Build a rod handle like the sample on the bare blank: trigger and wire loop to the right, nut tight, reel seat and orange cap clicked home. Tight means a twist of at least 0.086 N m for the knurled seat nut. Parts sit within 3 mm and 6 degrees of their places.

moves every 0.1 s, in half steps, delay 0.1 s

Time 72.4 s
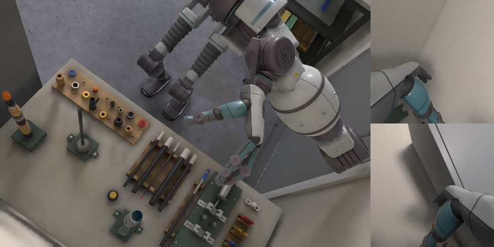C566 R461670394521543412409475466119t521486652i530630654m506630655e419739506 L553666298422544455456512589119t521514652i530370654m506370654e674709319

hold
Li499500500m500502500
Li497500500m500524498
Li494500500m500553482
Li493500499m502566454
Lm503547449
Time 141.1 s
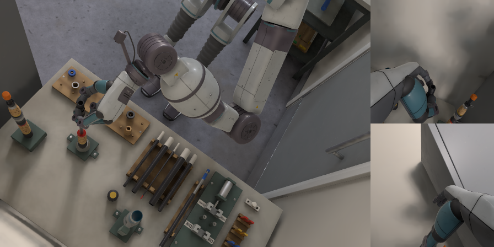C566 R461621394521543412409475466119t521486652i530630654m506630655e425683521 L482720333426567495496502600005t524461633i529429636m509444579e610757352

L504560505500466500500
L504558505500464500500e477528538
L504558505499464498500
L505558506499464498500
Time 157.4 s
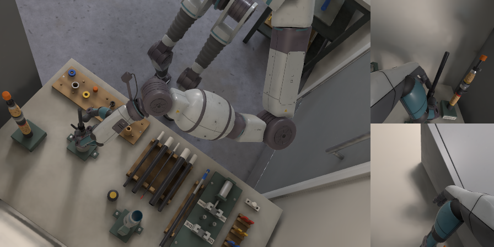C566 R461621394521543412409475466119t521486652i530630654m506630655e425683521 L483754334430567524534503594013t524465633i526418635m509445592e643747343

L499504496500536500500m500500501
L499506496500536500500
L499506496500536500500
L499504496501536502500
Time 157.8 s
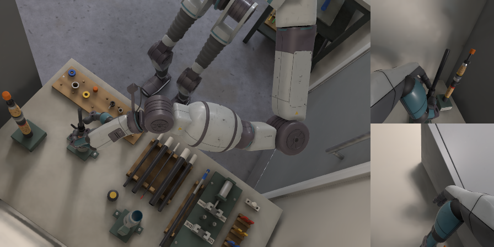C566 R461621394521543412409475466119t521486652i530630654m506630655e425683521 L484755334438568540557503582013t524465633i526418635m509445593e646735334

L500504494503536500500
L502506496502536499500e492440462
L499502496500530500500
L497500497501522502500
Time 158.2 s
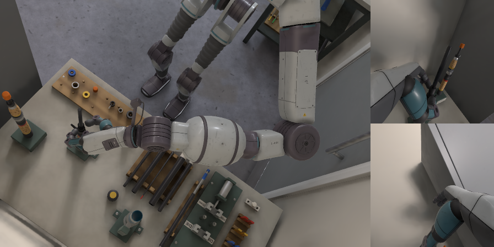C566 R461621394521543412409475466119t521486652i530630654m506630655e425683521 L484756334449568554574502567013t524465633i526418635m509445593e646726329

L499500498501512502500
hold
hold
hold
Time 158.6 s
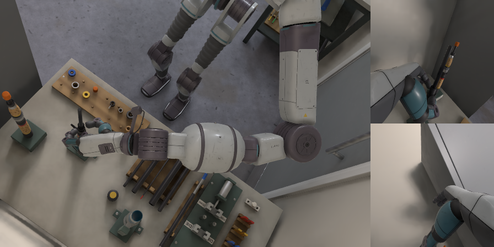C566 R461621394521543412409475466119t521486652i530630654m506630655e425683521 L484756333454567559580503559013t524465633i526418635m509445593e644723327

Lt500499500i500502500
Lt500496500i500505500
hold
Li501505500
Lt500498500i501505500
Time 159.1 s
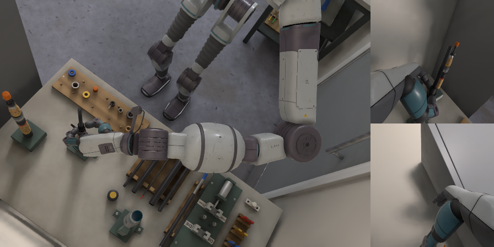C566 R461621394521543412409475466119t521486652i530630654m506630655e425683521 L484756333454567559580503559007t524462633i526423635m509445593e644723327

Li501505500
Lt500498500i499500500
Lt500501500i500501500
L501500502t501495497i501507496m500500498
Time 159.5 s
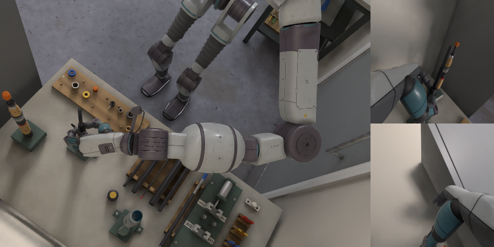C566 R461621394521543412409475466119t521486652i530630654m506630655e425683521 L484756333454567559580503559004t524460633i527425636m509445593e644723327

Lt502488494i503513493m500501496
Lt502484492i503517490
Li503516491m500500496
Lt502483493i504517491m500500496
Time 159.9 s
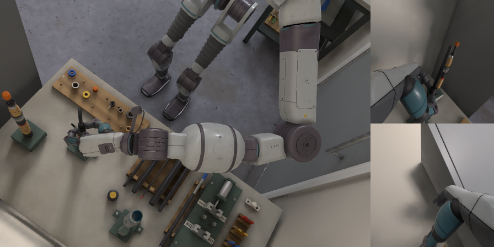C566 R461621394521543412409475466119t521486652i530630654m506630655e425683521 L484756333454567559580503559002t524459632i527427635m509446589e644723327

Lm500500496
Li501518490m500500496
Lt502482491i493519487m500500496
Lt504476487i497525483m500500496
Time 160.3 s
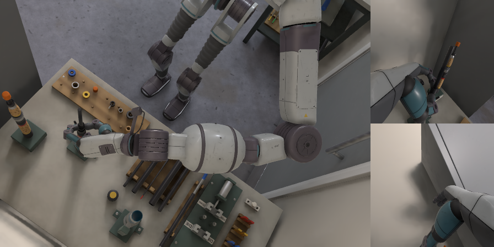C566 R461621394521543412409475466119t521486652i530630654m506630655e425683521 L484756333455567559580502559001t523458633i531427636m509446584e644723327

Lt506474485i504526482m500500496
Lt506472484i504528481m500499497
hold
Lm500499499
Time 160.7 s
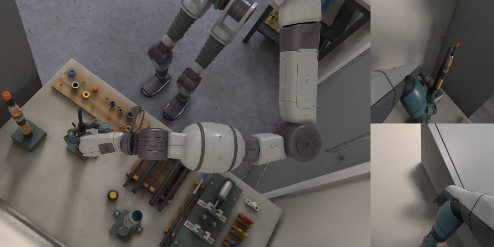C566 R461621394521543412409475466119t521486652i530630654m506630655e425683521 L484756333455567559580502559002t523458633i528427636m509445579e644723327

hold
hold
L501510502
L500516503
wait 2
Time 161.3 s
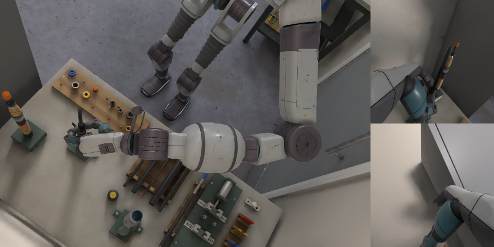C566 R462621394521543412409475466119t521486652i530630654m506630655e425683521 L484756333454567559580503559002t523458633i528427636m509445579e644723327

hold
L500520503
L500524503
hold
hold
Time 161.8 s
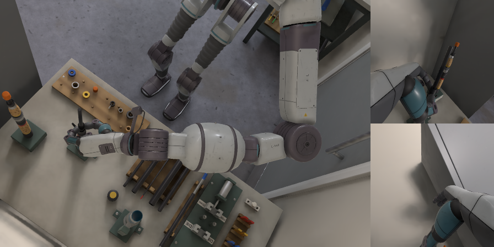C566 R462621394521543412409475466119t521486652i530630654m506630655e425683521 L484756333454567559580503559002t523458633i528427636m509445579e644723327

hold
L500516503
L500510503
L500504503
L500498503
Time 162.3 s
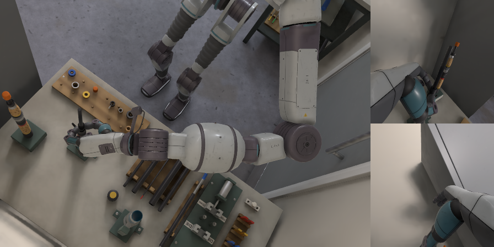C566 R461621394521543412409475466119t521486652i530630654m506630655e425683521 L484756333455567559580502559002t523458633i528427636m509445579e644723327

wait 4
L500496503
hold
hold
hold
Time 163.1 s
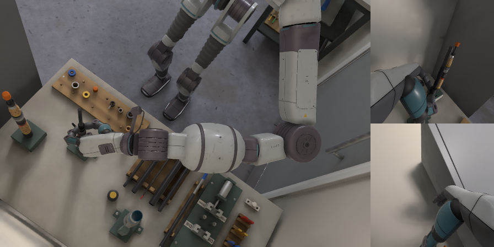C566 R461621394521543412409475466119t521486652i530630654m506630655e425683521 L484756333455567559580501559002t523458634i528427636m509445579e644723327

L501498502500500500500
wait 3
Lt503482491i503518490
L500496503498500501500t500497499i500504499
Lt501500500i501500500
Lt501501500i501499500
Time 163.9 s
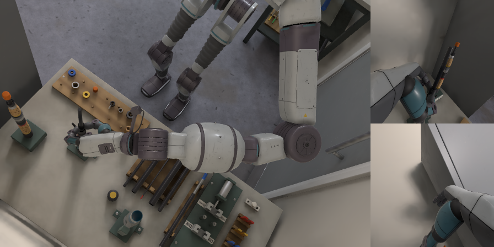C566 R461621394521543412409475466119t521486652i530630654m506630655e425683521 L484756333455567559580502560003t522459634i527426637m509445579e644723327

Lt501502500
Li501499500
Lt500505500i500497499
Lt501506499i499492498m500501506
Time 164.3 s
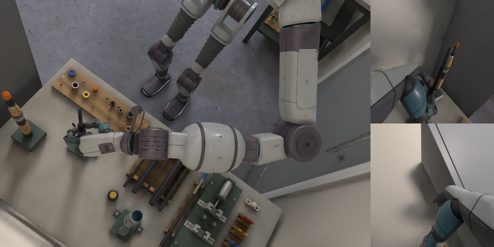C566 R461621394521543412409475466119t521486652i530630654m506630655e425683521 L484756333455567559580502559007t523461634i528424637m509445579e644723327

Lt501509500i498489497m500500507
Lt501506500i498492499m500500507
Li499497500m500500507
Lm500500506
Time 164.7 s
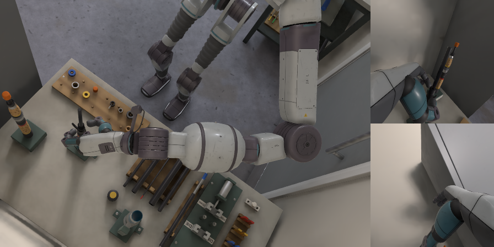C566 R461621394521543412409475466119t521486652i530630654m506630655e425683521 L484756333455567559580502559019t524469634i526414635m509445587e644723327

Lm500500505
hold
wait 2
L505498493
L514492480
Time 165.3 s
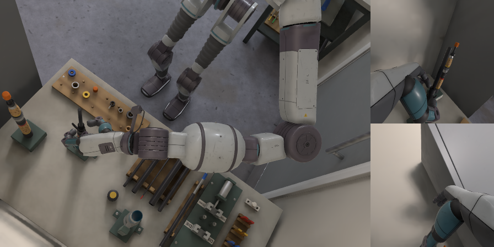C566 R461621394521543412409475466119t521486652i530630654m506630655e425683521 L484756333455567559580502559020t524470634i526414635m509445592e645723327

L531488471500502500500m500500501
L549492471496504498500
L560506491495504497500
L560524528493506495500
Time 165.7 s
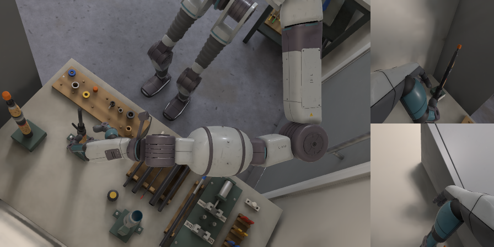C566 R461621394521543412409475466119t521486652i530630654m506630655e425683521 L492754328456569558581503558020t524470634i526414635m509445593e653719327

L553538560491510492500
L544546573488510492500e535496510
L531548574488510492500e522502508
L513550578489510493500e502516509
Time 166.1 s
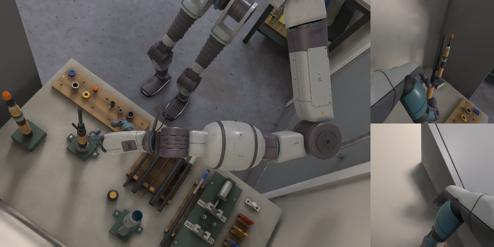C566 R461621394521543412409475466119t521486652i530630654m506630655e425683521 L503763340463575555585503553020t524470634i526414635m509445593e661719329

L495552578489510493500
L472546576488510492500
L458546575488510492500
L447542571488510495500
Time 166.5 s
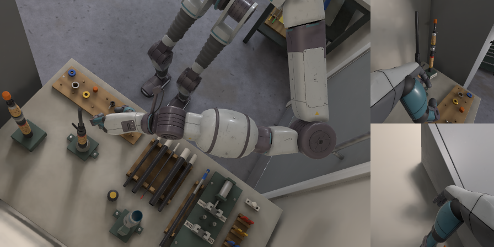C566 R462621394521543412409475466119t521486652i530630654m506630655e425683521 L501774357471581551589503546020t524470634i526414635m509445593e653728331

L446542569488510495500
L445542568488508495500
L446542566489508496500e424542515
L446542569489508496500e423538518
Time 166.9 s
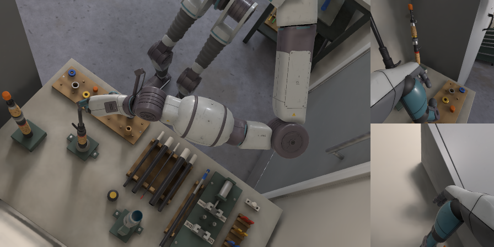C566 R461621394521543412409475466119t521486652i530630654m506630655e425683521 L491782370477586546592503540020t524470634i526414635m509445593e641736334

L445540568489508496500
L445542565489508496500
L456546556489506496500
L474542535493504498500
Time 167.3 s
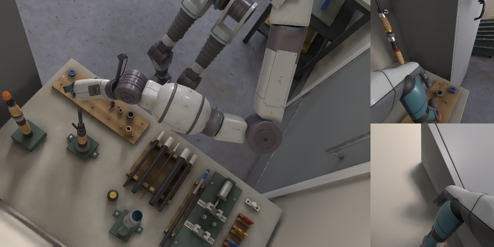C566 R461621394521543412409475466119t521486652i530630654m506630655e425683521 L479792385483590540594502534020t524470634i526414635m509445593e624744339

L489536515
L498522504
L500508503
hold
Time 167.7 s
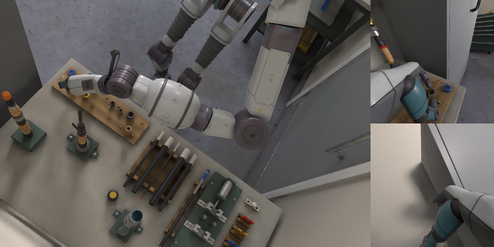C566 R461621394521543412409475466119t521486652i530630654m506630655e425683521 L476800390485591538595502532020t524470634i526414635m509445593e619749343

hold
hold
hold
L499500498i500501500
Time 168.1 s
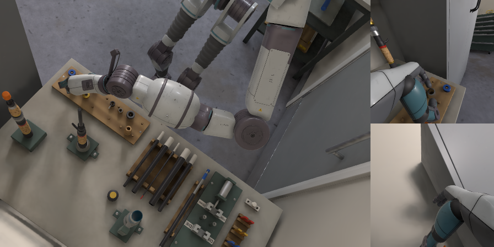C566 R461621394521543412409475466119t521486652i530630654m506630655e425683521 L476800390485591538595503532020t524470634i526414635m509445593e619749343

L494502500t501499499
L492504499
L492506499t500499500
L490506498
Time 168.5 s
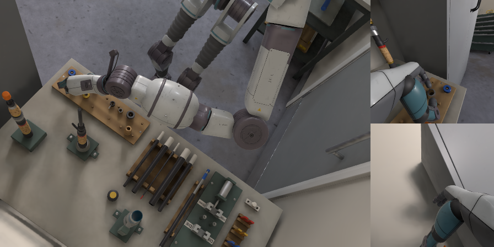C566 R461621394521543412409475466119t521486652i530630654m506630655e425683521 L474801390485591538595503532018t524469633i526415635m509445593e618749343

L489506499
L490506501
L493506501
L494508500
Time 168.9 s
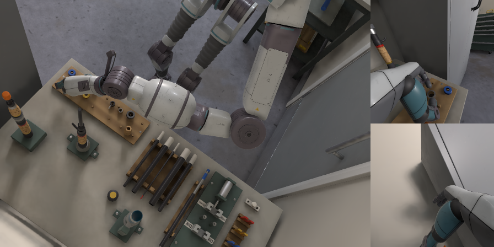C566 R461621394521543412409475466119t521486652i530630654m506630655e425683521 L472802390485591538595503532018t524468633i526415635m509445593e616750344

L497510500
L497510500
L499510498
L500510500e497498497
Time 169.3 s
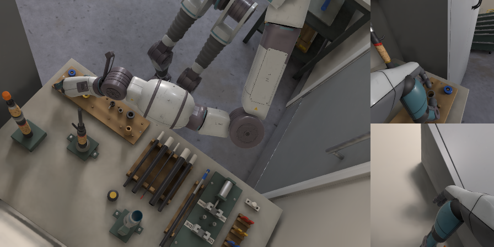C566 R461621394521543412409475466119t521486652i530630654m506630655e425683521 L471804390485591538595503532018t524468633i526415635m509445593e615751344

L500512500
L499510498
L500510500
L500500500
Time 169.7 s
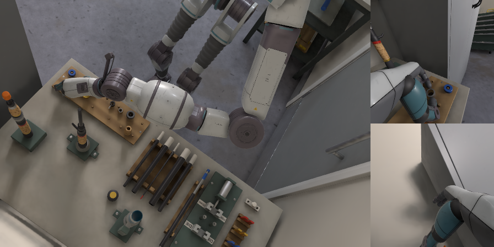C566 R461621394521543412409475466119t521486652i530630654m506630655e425683521 L471806389485591538595503532018t525469633i526415635m509445593e615750344

hold
hold
L500500500
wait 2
Lt500498500i500503500
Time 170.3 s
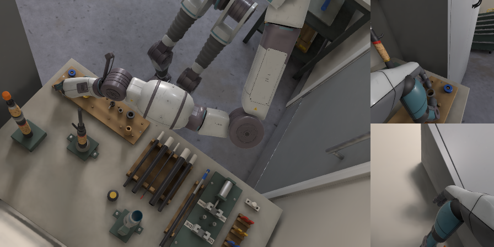C566 R461621394521543412409475466119t521486652i530630654m506630655e425683521 L471805390485591538595503532018t524468633i526415635m509445593e615750344

Lt500496500i500505500
Lt500496500
Lt500497500i501505500
Lt500501500i500501500
Lt500499499i500502499m500500498
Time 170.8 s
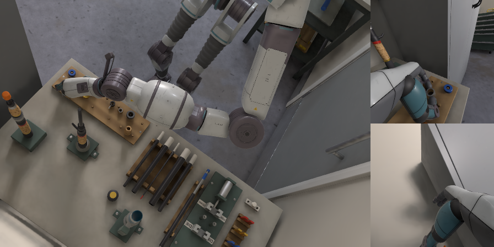C566 R461621394521543412409475466119t521486652i530630654m506630655e425683521 L471805390485591538595503532012t524465634i526420635m509445593e615750344

L500502500t501496498i501504498m500501496
Lt501494498i501505498
L500502500t500494498i501507498m500500496
Lt500494498m500500496
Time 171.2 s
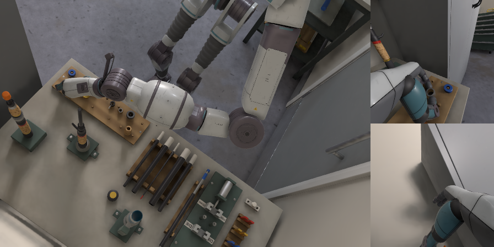C566 R461621394521543412409475466119t521486652i530630654m506630655e425683521 L471806390485591538595503532011t525465633i526421635m509446589e615750344

Lm500500496
Lm500500496
L500504500t500496499i501504499m500500496
Lt500495498i501505498m500500496
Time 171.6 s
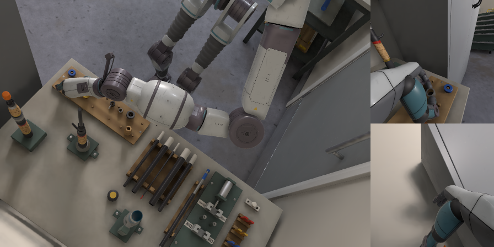C566 R461621394521543412409475466119t521486652i530630654m506630655e425683521 L471806390485591538595503532011t524465633i526421635m509446584e615751344

Li501506498m500500496
Lt500494498m500499497
hold
L500496500m500499499
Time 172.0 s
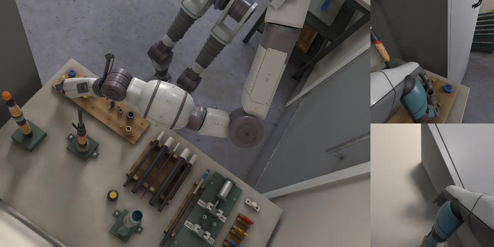C566 R461621394521543412409475466119t521486652i530630654m506630655e425683521 L471806390485591538595503532011t524464633i526421635m509445580e615751344

L500484500
L502464496500498500500
L504442489500494500500
L506424479500486500500
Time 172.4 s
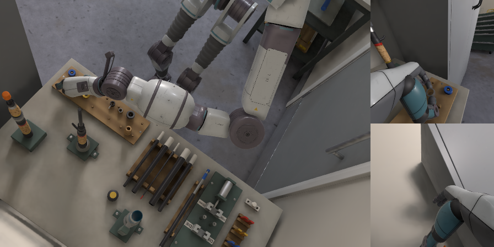C566 R461621394521543412409475466119t521486652i530630654m506630655e425683521 L472800389484591537594503533011t524464633i526421635m509444579e616749343

L510412468500476500500e511484485
L512408458499470498500
L511406454499470498500
L511406457500470500500
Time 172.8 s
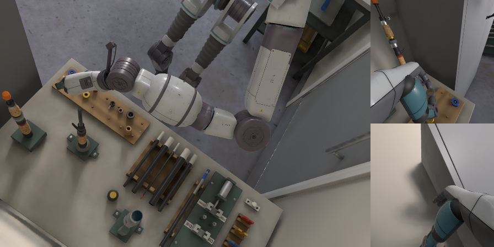C566 R461621394521543412409475466119t521486652i530630654m506630655e425683521 L473781381478592534587503550011t524464633i526421635m509444579e618746340

L511406457500470500500e494480484
L511406457500470500500e487476482
L511406454499468498500e482474481
L512406456499468498500e476474481
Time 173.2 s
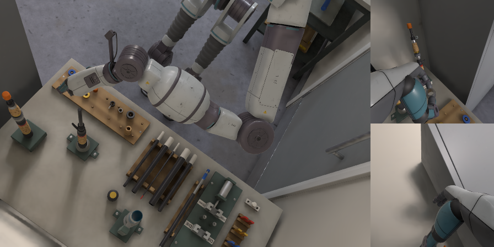C566 R461621394521543412409475466119t521486652i530630654m506630655e425683521 L476760371470591528573503568011t524464633i526421635m509444579e616741337

L511404457499470498500e472472482
L509408458500470500500e466470482
L509404458500468500500e460464481
L511406457499468498500e458462481
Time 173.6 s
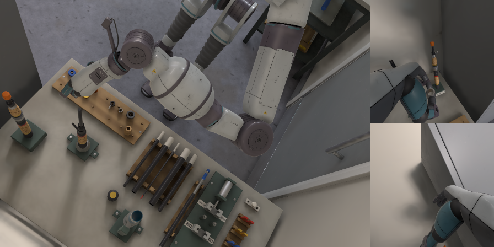C566 R461621394521543412409475466119t521486652i530630654m506630655e425683520 L478740361464591521555503584011t524464633i526421635m509444579e610735333

L509404455499470498500e453458482
L509410455500470497500e453458482
L511412451499470498500e456454482
L512432443499476498500e477458483
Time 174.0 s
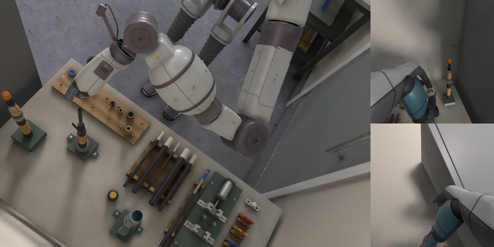C566 R461621394521543412409475466119t521486652i530630654m506630655e425683520 L480719350461591512534502594011t524464633i526421635m509444579e602726329

L514470433499484498500e508476485
L514504433e531492490
L512520443500498500500e537502495
L506520461
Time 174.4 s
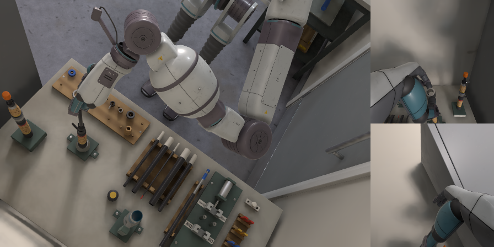C566 R461621394521543412409475466119t521486652i530630654m506630655e425683521 L483714336460592508525503597011t524464633i526421635m509444579e606723326

L504512483
L500504497
Lt502494499i501507497
hold
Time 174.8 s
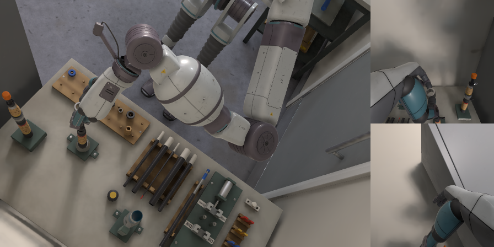C566 R461621394521543412409475466119t521486652i530630654m506630655e425683521 L484717333460591508525503597011t524464633i526421635m509444579e608724326

L500502500
L498506501
L497510503
L498510501
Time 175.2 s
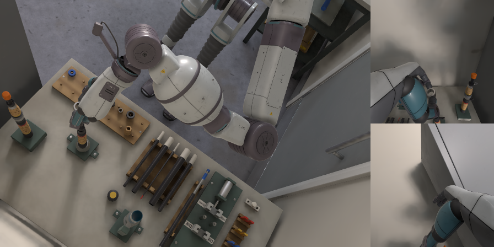C566 R461621394521543412409475466119t521486652i530630654m506630655e425683521 L483718333460591508524503597011t525465634i526421635m509444579e608725327

L498510501
L501510502
L501510502
L500510500
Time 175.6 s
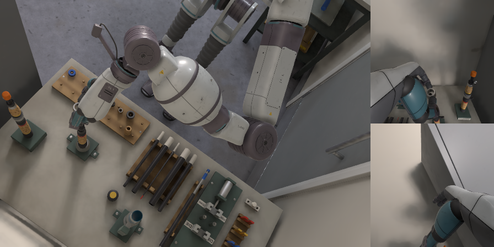C566 R461621394521543412409475466119t521486652i530630654m506630655e425683521 L483720333460591508525503597011t525465634i526421635m509444579e609726327

L500508500
hold
L500502500
hold
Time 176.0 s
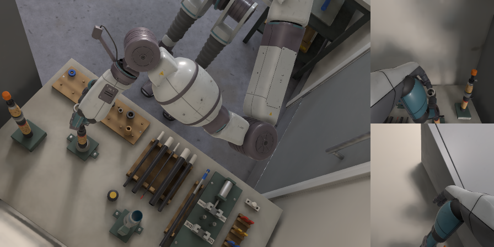C566 R461621394521543412409475466119t521486652i530630654m506630655e425683521 L483721333460591508525503597011t525465634i526421635m509444579e609726327

hold
L500516500
L500536500
L502558499e522522510
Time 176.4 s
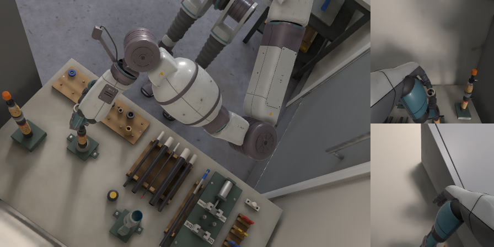C566 R461621394521543412409475466119t521486652i530630654m506630655e425683521 L483724333460591508524503597011t525465634i526421635m509444579e611729328

L502570499e527526511
L502578499e529530515
L500576500e525530518
L500560500
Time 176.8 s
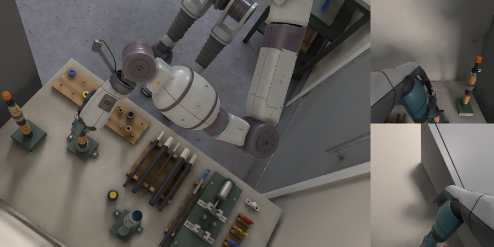C566 R461621394521543412409475466119t521486652i530630654m506630655e425683520 L484739333461592508524503597011t525465634i526421635m509444579e616734331

L501544502
L500522500
hold
hold
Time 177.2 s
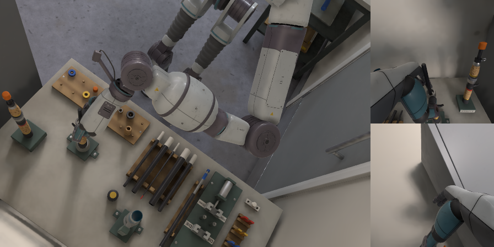C566 R461621394521543412409475466119t521486652i530630654m506630655e425683520 L484747333460591508525503597011t525465634i526421635m509444579e619737333

hold
L500502500
L502506499
L502510499t500494497
L499510498
